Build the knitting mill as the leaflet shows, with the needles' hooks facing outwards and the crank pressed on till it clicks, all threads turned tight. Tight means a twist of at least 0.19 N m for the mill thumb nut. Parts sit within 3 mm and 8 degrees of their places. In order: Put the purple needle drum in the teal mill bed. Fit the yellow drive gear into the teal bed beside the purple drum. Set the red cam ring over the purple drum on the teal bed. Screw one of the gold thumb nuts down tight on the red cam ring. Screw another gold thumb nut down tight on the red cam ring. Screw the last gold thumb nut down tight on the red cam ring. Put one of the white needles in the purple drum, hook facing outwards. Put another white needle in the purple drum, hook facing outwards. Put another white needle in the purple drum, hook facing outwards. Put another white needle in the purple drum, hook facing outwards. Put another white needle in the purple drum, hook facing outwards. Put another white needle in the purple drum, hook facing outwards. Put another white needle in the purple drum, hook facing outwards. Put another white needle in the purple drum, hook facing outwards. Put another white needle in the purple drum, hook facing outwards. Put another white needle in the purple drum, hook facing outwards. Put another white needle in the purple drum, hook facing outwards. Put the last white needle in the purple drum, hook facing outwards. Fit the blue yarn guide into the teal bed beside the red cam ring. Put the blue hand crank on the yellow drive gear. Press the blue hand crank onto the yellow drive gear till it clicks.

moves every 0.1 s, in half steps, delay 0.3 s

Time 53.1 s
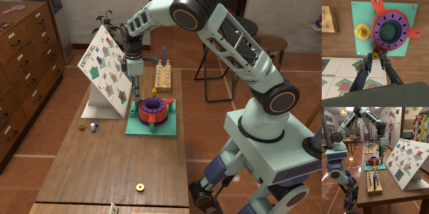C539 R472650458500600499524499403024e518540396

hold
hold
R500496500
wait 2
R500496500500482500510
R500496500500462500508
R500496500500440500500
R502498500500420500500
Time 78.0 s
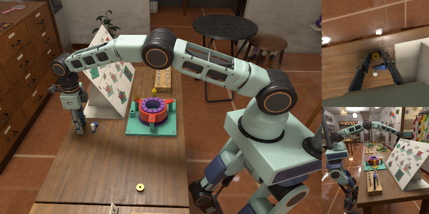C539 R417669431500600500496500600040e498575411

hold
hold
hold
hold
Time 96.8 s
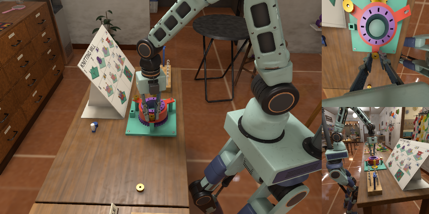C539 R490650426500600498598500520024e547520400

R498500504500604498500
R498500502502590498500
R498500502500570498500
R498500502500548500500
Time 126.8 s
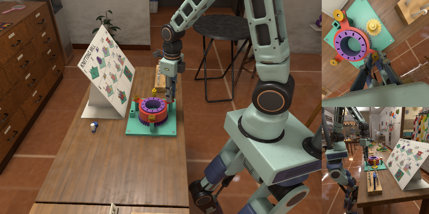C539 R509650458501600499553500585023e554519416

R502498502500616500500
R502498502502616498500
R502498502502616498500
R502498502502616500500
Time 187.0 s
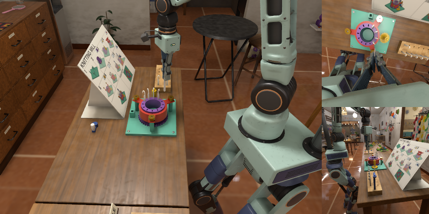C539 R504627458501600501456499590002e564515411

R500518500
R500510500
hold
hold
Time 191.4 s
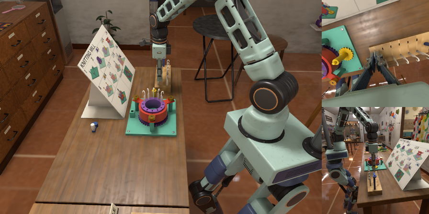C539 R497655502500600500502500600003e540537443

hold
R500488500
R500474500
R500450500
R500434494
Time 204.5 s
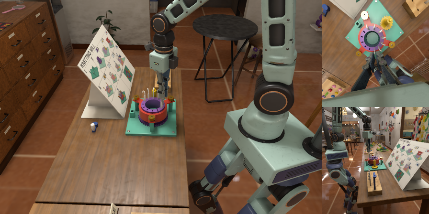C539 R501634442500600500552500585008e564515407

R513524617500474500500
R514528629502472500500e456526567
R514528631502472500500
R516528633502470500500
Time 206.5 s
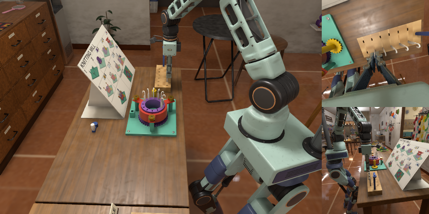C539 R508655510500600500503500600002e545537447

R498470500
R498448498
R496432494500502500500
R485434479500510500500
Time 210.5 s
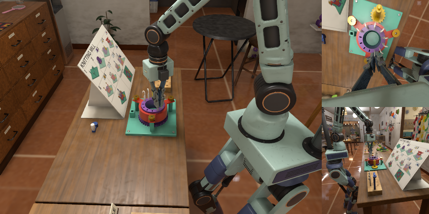C539 R497643436500600501588499548002e556517406

hold
hold
hold
hold
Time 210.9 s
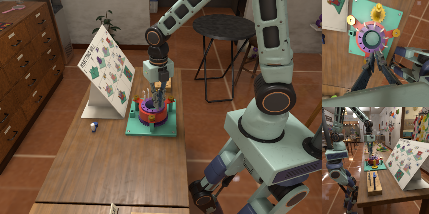C539 R497644436500600501588499548008e556517406

hold
hold
hold
R500498500
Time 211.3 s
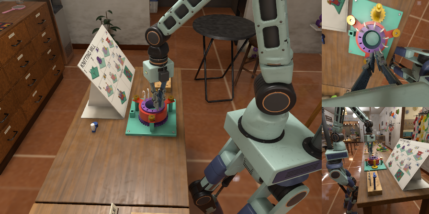C539 R497644436500600501588499548008e556517406

R498486500
R498472500
R500448502
R502434508500496500500
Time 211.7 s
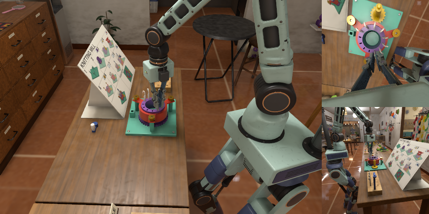C539 R497643436500600501588499548008e556517406

R506440530500488500500
R507460554500480498506
R511486578500472498500
R514508595500466498500
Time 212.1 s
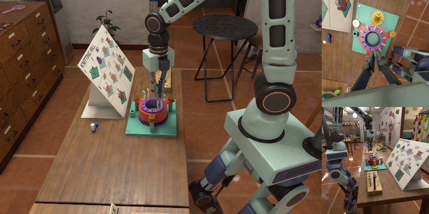C539 R497632438500600501587500550008e562515405

R517518615500458500500
R520522627500454500500
R522522633500450500500
R520524635500450500500e466532576
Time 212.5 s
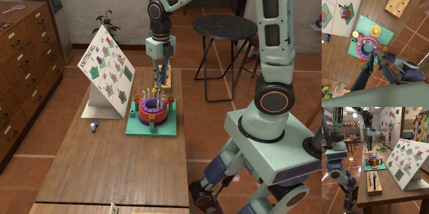C539 R499630456501600500574499568014e560516408

R520524635502450500500
R520522633502450502500
R519520625502452502500
R517522615502456500500
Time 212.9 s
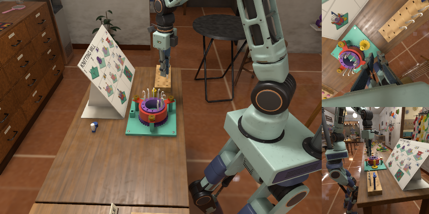C539 R503634484501600499545500589014e551522422

R511528589502464500500
R508538566502474502500
R506554538502484502500
R503568518
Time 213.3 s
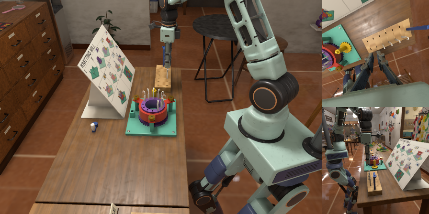C539 R507639510501600499512501599014e547532440

R500558504
R498538498502500500486
R498518498
hold
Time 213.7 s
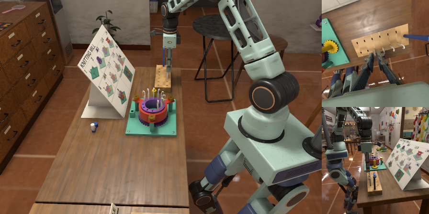C539 R508651518500600499502501600014e545540450

hold
hold
hold
hold
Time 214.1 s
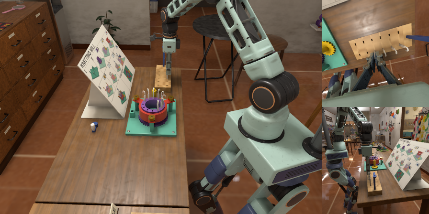C539 R508655518500600500502500600003e544541451

hold
R500488500
R500472500
R500450500
R500434494500502500500
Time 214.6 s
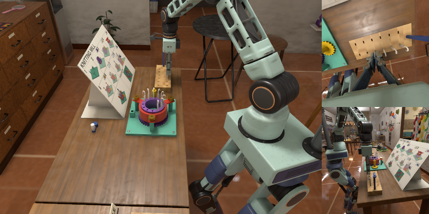C539 R508655518500600500502500600002e544541451

R495434478500512500500
R492448460500522500500
R484460437500534500500
R481466415498546500500
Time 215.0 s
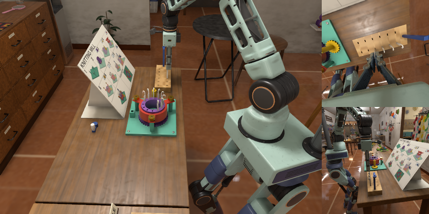C539 R508645517500600500503500600002e546537448

R476466397498556498500
R473462383498564498500
R473460375500568498500
R473460377498566500500
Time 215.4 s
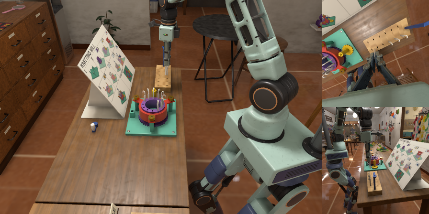C539 R505635504500600501528500596002e547529436

R473462383498566500500
R475464391498562498500
R478472405498552498500
R481482421498544500500
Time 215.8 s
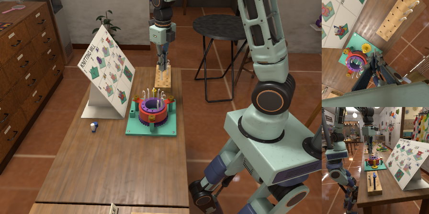C539 R500627478500600501569499572002e552520418

R484498431498540500500
R484510431498538500500
R484524427498540500500
R481532423500542502500
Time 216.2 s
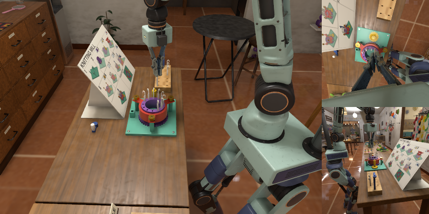C539 R495621457501600501592499539002e558516408

R484540435500536500500
R489544453500526500500
R494542474498516500500
R499534490
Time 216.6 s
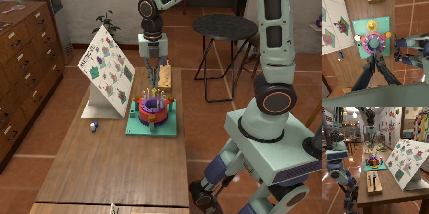C539 R492626442501600500599499510002e560516404

R500524500
R500516502
R500508500
hold
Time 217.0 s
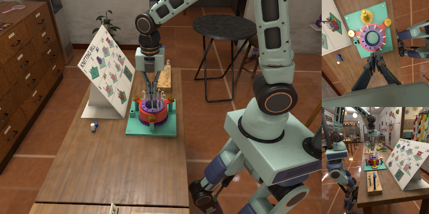C539 R490634435501600500600499497002e556517404

hold
hold
hold
hold
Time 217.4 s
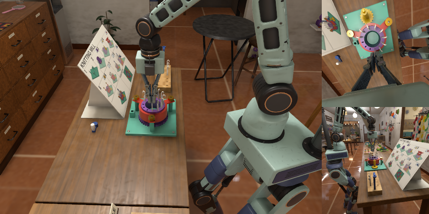C539 R490636435501600500600499497002e555517404

hold
hold
R500506500
R500516500
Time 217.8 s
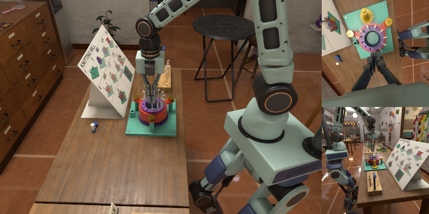C539 R490636435501600500600499497002e555517404

R500528500
R500534500
R500528500
R498518502
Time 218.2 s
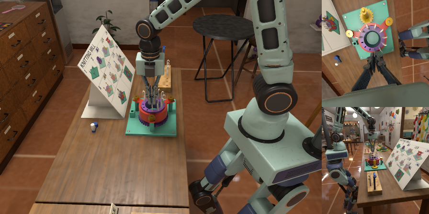C539 R490639435501600500600499497002e554517404

R500508502
R500504500500500500510
R500500500502500500503
hold
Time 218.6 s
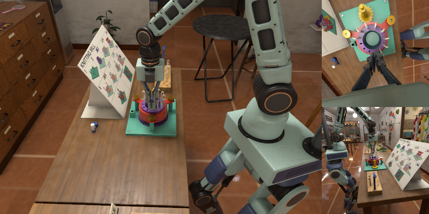C539 R490644435501600500600499497002e550519405

hold
R500500500
hold
hold
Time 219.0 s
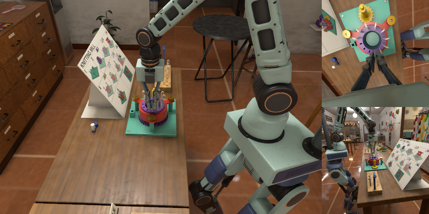C539 R490644435501600500600499497008e550519404

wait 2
R500488500
R500470500
R500446502
R502432508498496500500
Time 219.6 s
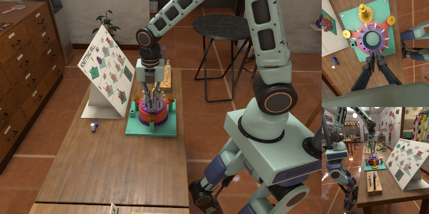C539 R490644435501600500600499497008e550519404

R506440526498486500500
R509456546500478500506
R514482569500466500500
R517504585500458500500
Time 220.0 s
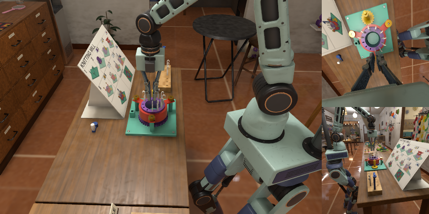C539 R491632436501600500600499500008e556517404

R522516605500448500500
R525518623500440500500
R528520633500434500500
R528520631502434500500e474526572
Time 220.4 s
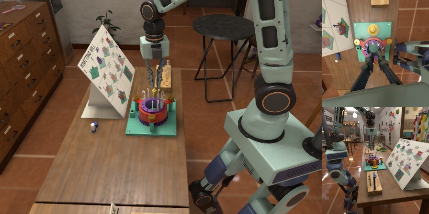C539 R494629452500600500596500527014e556517407

R528518631502434500500
R528518631502434502500
R526520629500434502500
R526520629502434500500
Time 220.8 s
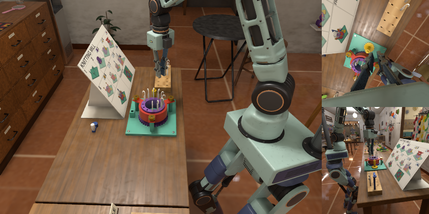C539 R499633480501600499573500568014e549522420

R525518619502438500500
R522516601502448502500
R517524581502458502500
R512538561502468500500
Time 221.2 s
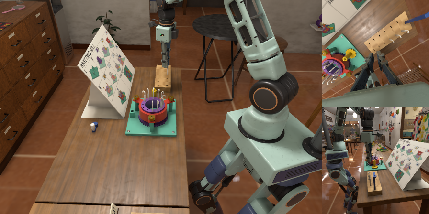C539 R505637509501600499532501595014e546531439

R506556536502482500500
R503568514502492502500
R500556502
R500538500502500500486
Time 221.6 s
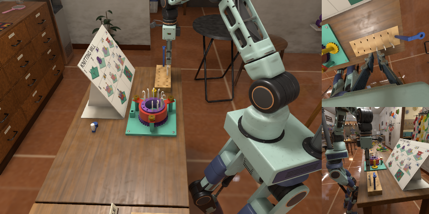C539 R508644525501600499504501600014e546541453

R500518500
hold
hold
hold
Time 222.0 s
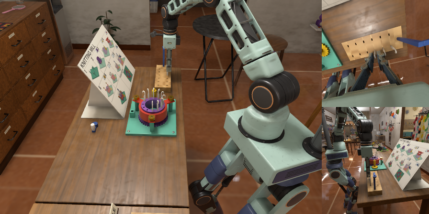C539 R508655526500600499502501600012e544546457

hold
hold
hold
R500488500
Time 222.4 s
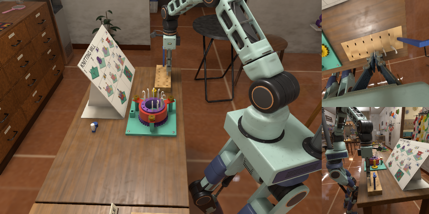C539 R508655526500600500503500600002e544546457

R500472500
R500450498
R498434494500504500500
R493436480500514500500
R490448465500524500500
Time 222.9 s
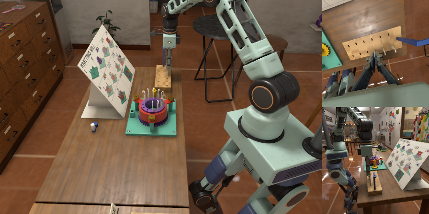C539 R508652526500600500503500600002e545545456

R483462443498538500500
R477470423498552498500
R472470401500566498500
R467466388500574500500
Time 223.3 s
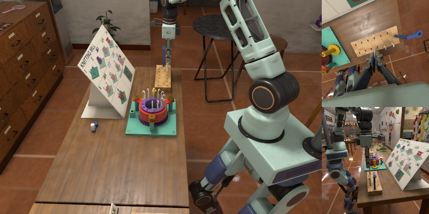C539 R507639522500600500512500599002e546538450

R467464382498580500500
R467464382498582498500
R465466380498582498500
R465466380498582500500
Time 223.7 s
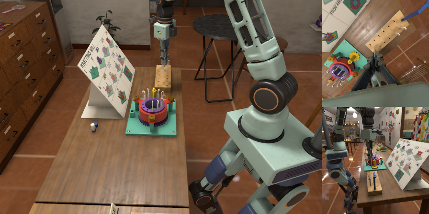C539 R502632501500600501556499583002e546528434

R471468392498574500500
R474472407498564500500
R477482421498556500500
R480492429498550500500
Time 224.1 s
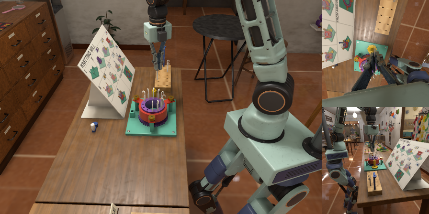C539 R494625475500600501593500536002e550521417

R482504435498546500500
R480512435498546500500
R480524433500546500500
R480532431500546500500
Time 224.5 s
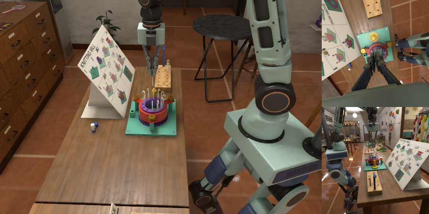C539 R490621457500600500600500494002e554518408

R482540441500540500500
R487546455498532500500
R495542476498518500500
R500534492
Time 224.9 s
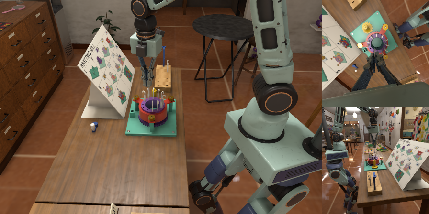C539 R486625443500600500592500461002e554517404

R500522500
R500516500
R500508500
hold
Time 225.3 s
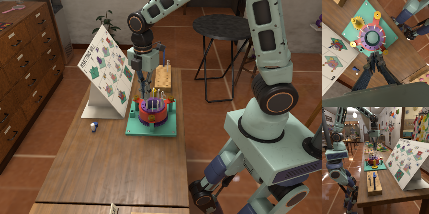C539 R484634437501600500585499447002e550519402

R500500500
hold
hold
R500506500
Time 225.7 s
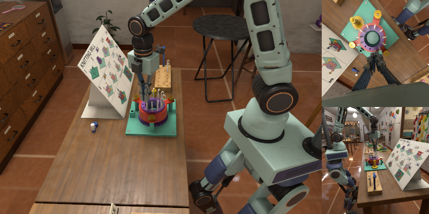C539 R484636437501600500585499448002e549519402

R500516500
R500528500
R500534500
R500528500
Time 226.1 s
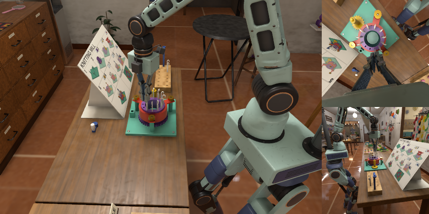C539 R484637437501600500585499448002e548519402

R500518500
R500508500
R500504500500500500510
R500500500500500500503
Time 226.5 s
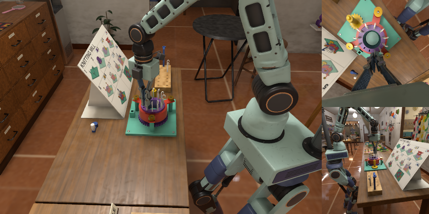C539 R484643437501600499585499448002e545521403

R500500500
hold
hold
hold
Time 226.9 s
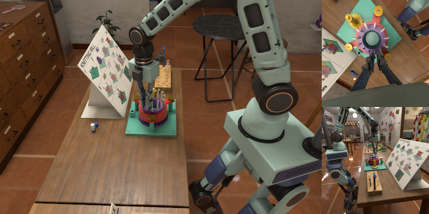C539 R484644437501600499585499448009e544521403

hold
hold
hold
hold
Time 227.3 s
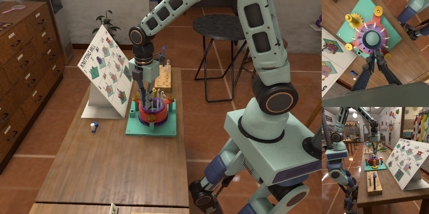C539 R484644437501600499585499448008e544521403

hold
R500488500
R500472500
R500450502
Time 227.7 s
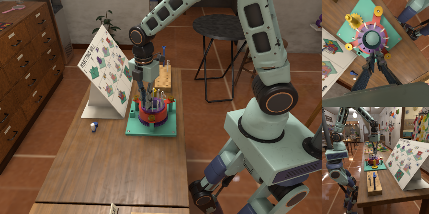C539 R484644437501600499585499448008e544521403

R502434506500496500500
R507438522500486500500
R510454541500476500506
R514480561500464500500
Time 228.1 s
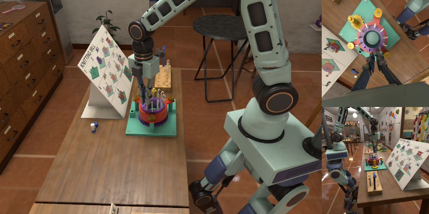C539 R484638437500600499585499448008e548520402

R519502577500452500500
R526514597500440500500
R529516612500430500500
R531516622500424500500
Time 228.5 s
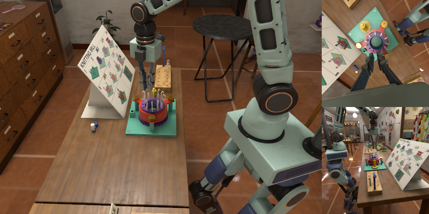C539 R486628445500600500593500463014e552518405

R534516626502422500500
R536516628502420500500
R534518628502418502500
R532518626502420502500e497534584
